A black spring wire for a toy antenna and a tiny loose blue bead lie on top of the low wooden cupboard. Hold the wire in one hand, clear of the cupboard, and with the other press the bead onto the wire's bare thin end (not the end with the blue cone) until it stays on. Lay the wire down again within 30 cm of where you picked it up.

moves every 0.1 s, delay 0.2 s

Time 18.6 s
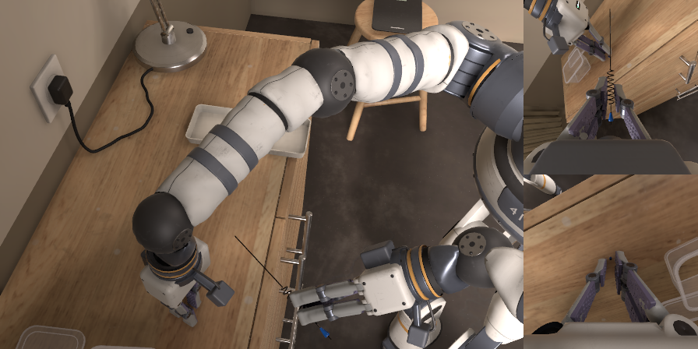C552 R469683329500600500445500417013e517616376 L514665322420560503546559566011e596606269

R500504499499500500500
hold
hold
R500500500500500500487
hold
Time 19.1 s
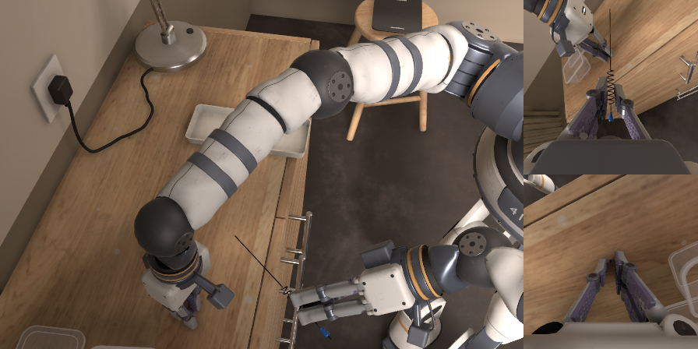C552 R469685329500600499445500417013e516616376 L514665322420560503546559566011e596606269

hold
hold
hold
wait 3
R500490500
R500481501500501499500
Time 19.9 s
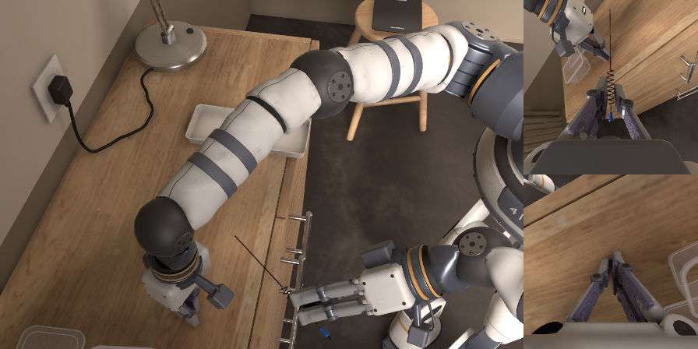C552 R469686329500600499445500417004e516616376 L514665322420560503546559566011e596606269

R501476504498503495500
R503480507496505490500
R504485510494506486500
R505489512494508484500
R505491513494509483500
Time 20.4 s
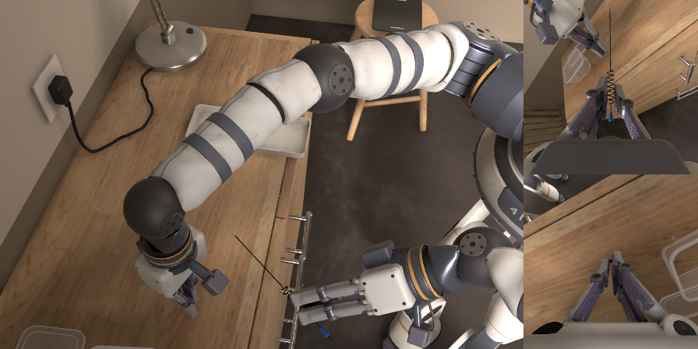C552 R470677330506600497442501419004e516615377 L514665322420559503546559566011e596606269

R506492513493509483500
R508492514493508483500
R509492514493508483500
R509491514493509483500
R509491514493509483500
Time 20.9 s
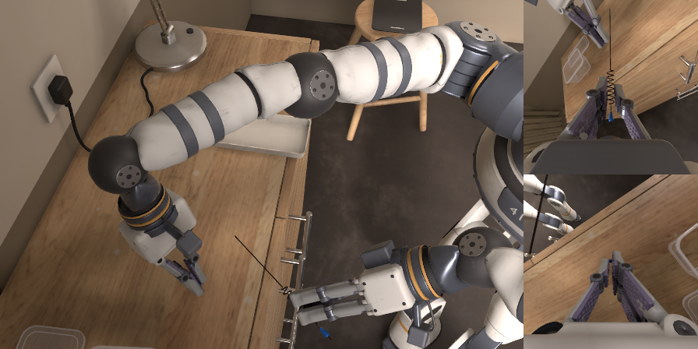C552 R472672336531594482432508427004e512622381 L514665322420560503546559566011e596606269

R508490514493508483500
R508491513493508483500
R507491512493509482500
R506491512493509483500
R504490512493508483500
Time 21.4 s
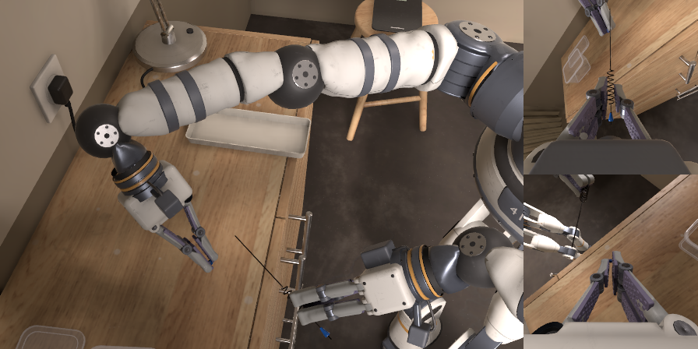C552 R476668342551579465426520436004e509625390 L514665322420560503546559566011e596606269

R504490512493508483500
R503491511493508483500
R502490511493508483500
R500491511493509484500
R499491510493508484500
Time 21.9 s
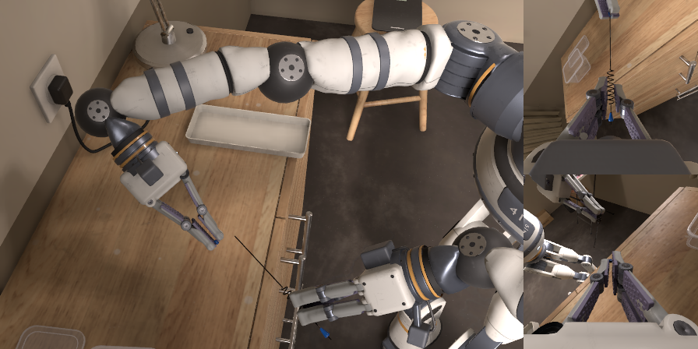C552 R478663348565556448425534443004e506630398 L514665322420559503546559566011e596606269

R500491510494508485500
R501493508495507487500
R505495503496505490500
R509499497497504493500e499497527
R511502492
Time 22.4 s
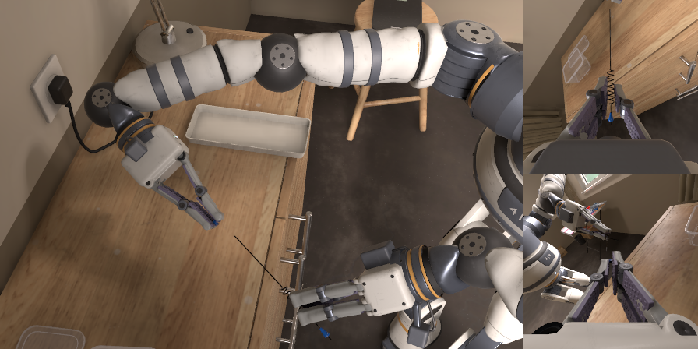C552 R479658353568532434428547449004e505633408 L514665322420559503546559566011e596606269

R510503491
R506502494
R502501498
hold
hold
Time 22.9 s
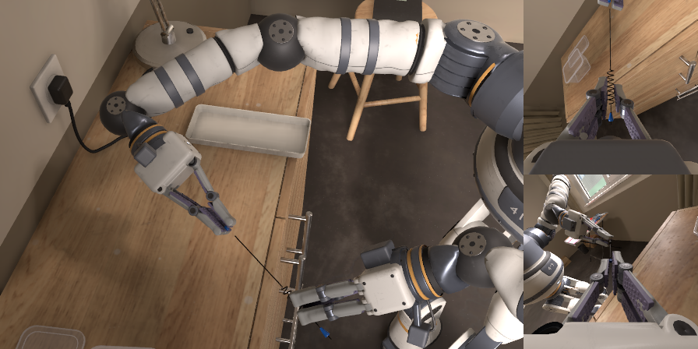C552 R483659350567526431430551450004e505631416 L514665322420560503546559566011e596606269

hold
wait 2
R502501498
R504501497
R505501496
R504501497
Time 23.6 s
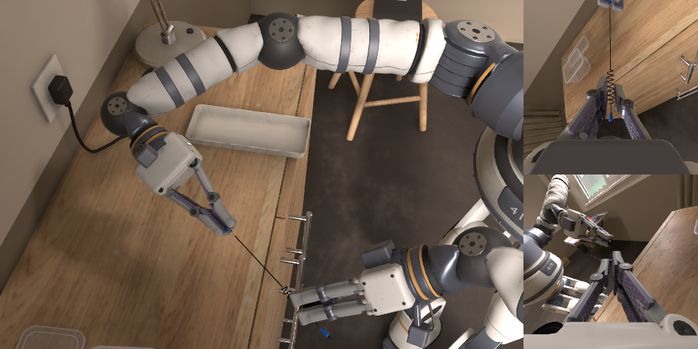C552 R483659350567526431429550450004e505631417 L514665322420560503546559566011e596606269

R503501498
hold
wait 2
R501500498
R502501497
hold
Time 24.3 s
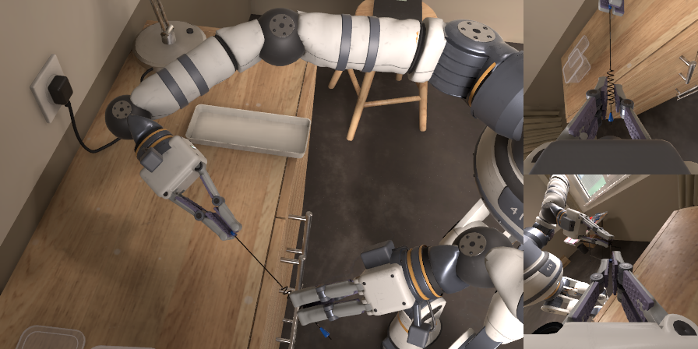C552 R485659349567526431429550450004e505630418 L514665322420560503546559566011e596606269

hold
hold
R502500499
R503501497
R504501496
R504502496
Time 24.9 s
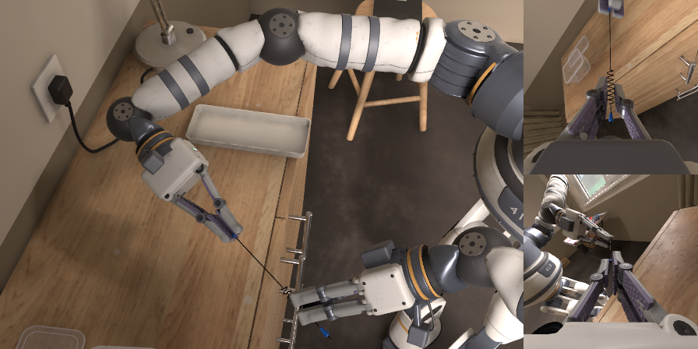C552 R486660348567526431429550450004e505630418 L514665322420560503546559566011e596606269

R505502496
R505502496
R505502495
hold
hold
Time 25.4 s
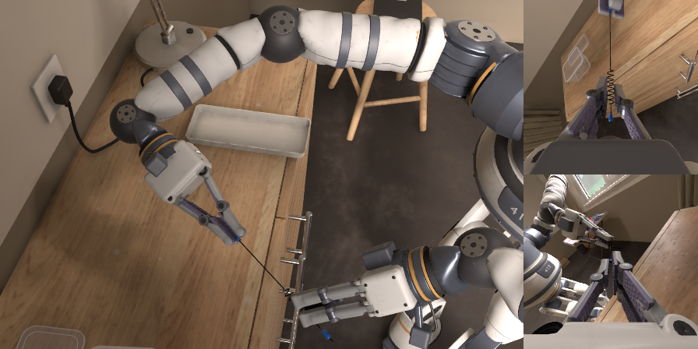C552 R487660347567526430429550451004e505629419 L514665321420560502546559566011e596606269

R504501496
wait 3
R501500499
R498499502500500500500
hold
R499501500500500500516
hold
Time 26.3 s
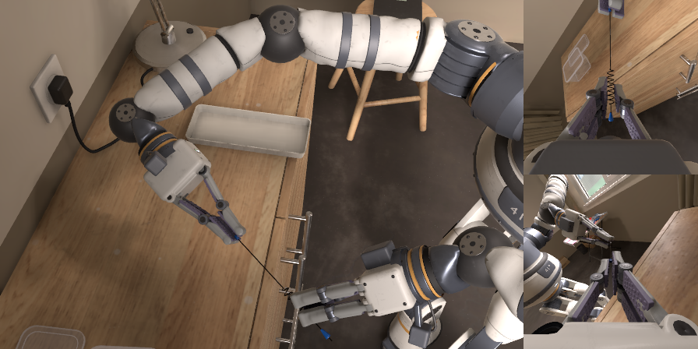C552 R486659347567526430429550451004e505629419 L514665322420560502546559566011e596606269

hold
hold
hold
hold
R499499501
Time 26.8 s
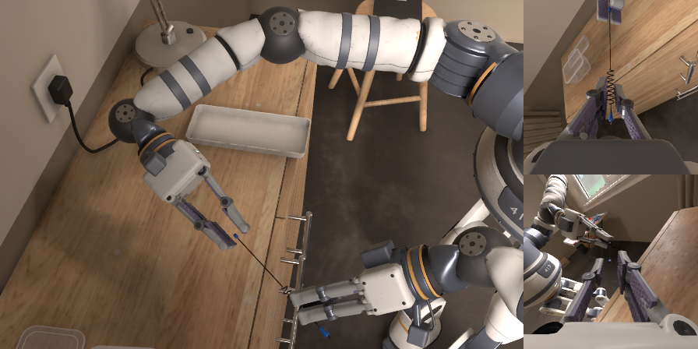C552 R486660347567526431429550451022e505629419 L514665322420560503546559566011e596606269

R494497506
R489495512500500500505
R482494518
R479493523500500500516 L499500500
R482494525 L494502502501498497500
R489495525499500500524 L488504504503496494500
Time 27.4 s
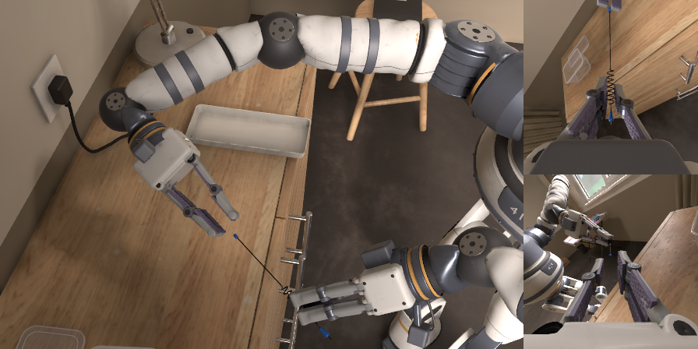C552 R481658353567526430429550451022e505631417 L514665322420560503546559566011e596606269

R495496523e499509504 L481507506504493491500
R498496521500500500504e499505511 L476509508504492490500
R499497516e500501511 L473509509505491489500
R501498512e499498510 L473509510505491488500
R501499506e500499505 L475509509505491489500
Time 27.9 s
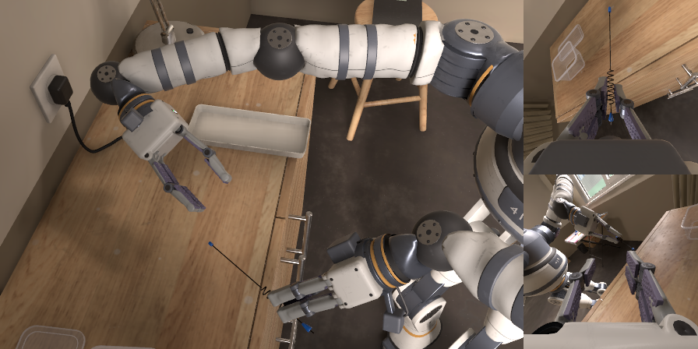C552 R477655364566526430428550451050e505635415 L505668325428570499547549573011e590605276

Re500499501 L476508509505492490500
L478507508504493491500
L479507507504493491500
L481507507503493492500
L482507507503494493500
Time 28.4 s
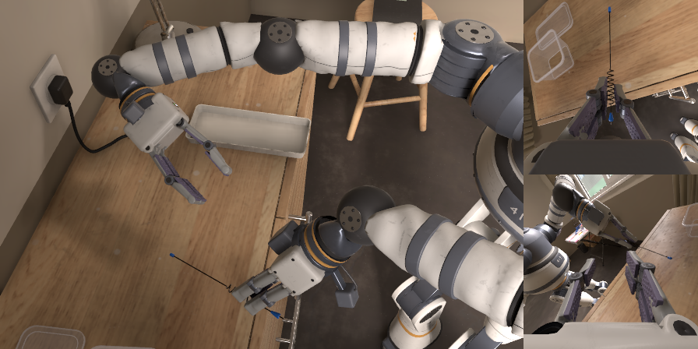C552 R477655366566526430428550451050e505634418 L493673329443582496544534583011e578609289

L483510506503495494500
L484513504502497496500
L486515503501498498500
L489514502
L491513502
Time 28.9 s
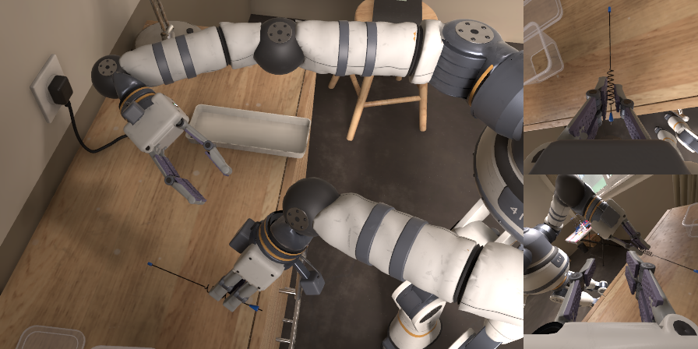C552 R477655366566526430429550451050e505634418 L485678332454589496540525588011e571618302

L493511501
L495509500
L496507500
hold
hold
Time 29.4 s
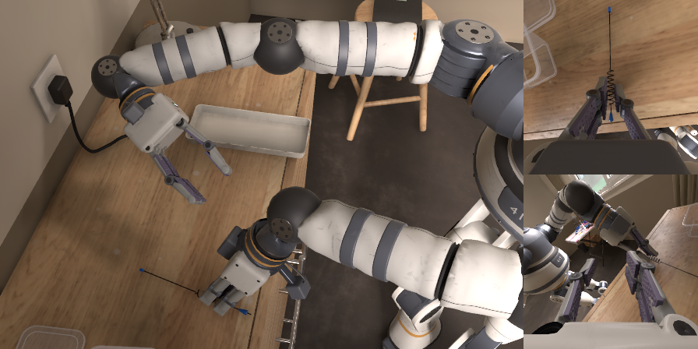C552 R477655366566526430429550451050e505634418 L481683333454589496540525588011e568624307

hold
hold
hold
L500500500500500500511
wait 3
L500499500
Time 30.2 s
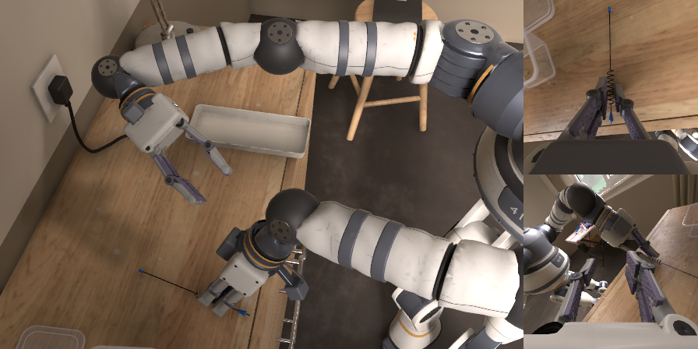C552 R477655366566526430429550451050e505634418 L481684333454589496540525588013e568624307

L503494500
L506488501500500500508
L508479501e504488491
L508472501500500500509
L507467500
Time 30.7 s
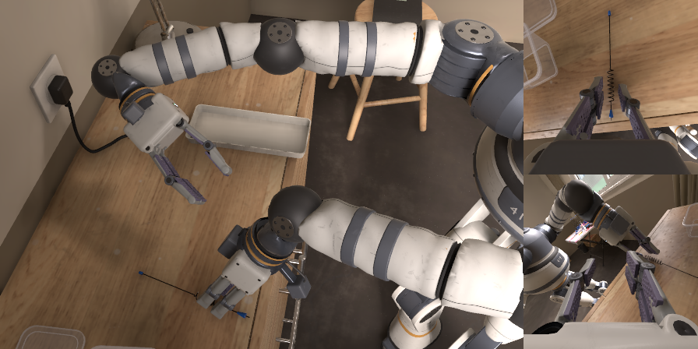C552 R477655366566526430429550451050e505634418 L482682333454589495540525588030e569622306

L506467501500500500507
L506470501
L505475501500500499504
L503481500
L502485501
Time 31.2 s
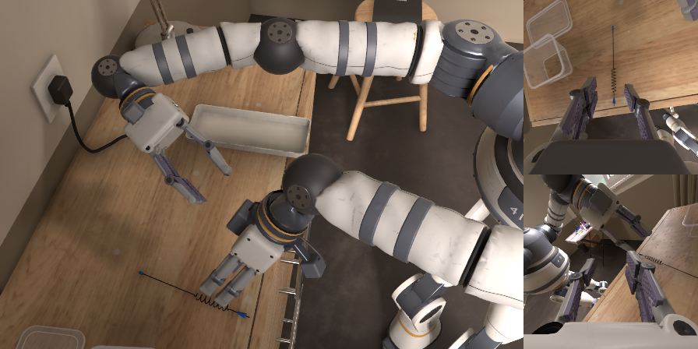C552 R477655366566526430429550451050e505634418 L485667333453588495539526588046e571614304

L502492500
hold
L500500500
hold
hold
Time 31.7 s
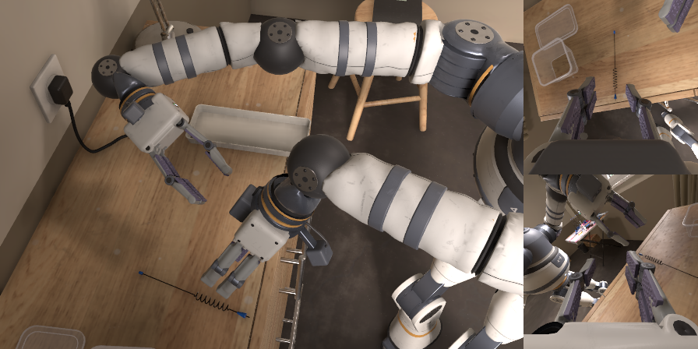C552 R477655366566526430429550451050e505634418 L486660333454589495540525588050e573610304

hold
hold
hold
hold
hold
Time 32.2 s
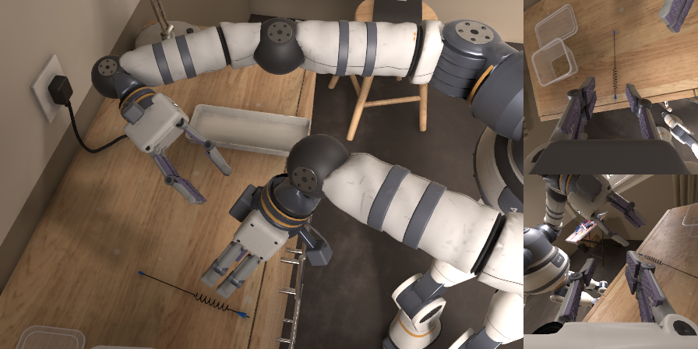C552 R477655366566526430429550451050e505634418 L486660334454589495540525588050e572610304

hold
hold
hold
hold
hold
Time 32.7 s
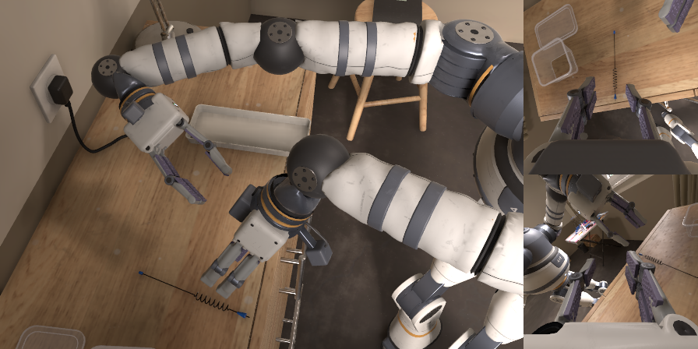C552 R477655366566526430429550451050e505634418 L486660334454589495540525588050e572610304

done
